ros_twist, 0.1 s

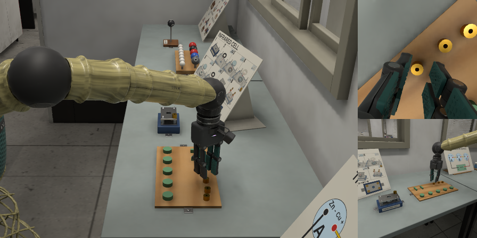R 828 -192 56, 1 1 -100, -86 -50 -1, 26. Camera 681 -1275 728, 5 90 -43, 100 -5 2

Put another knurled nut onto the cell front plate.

twist: {linear: {x: 0.003, y: -0.002, z: -0.057}, angular: {x: 0.00, y: 0.00, z: 0.00}}
gripper: {position: 0.026}
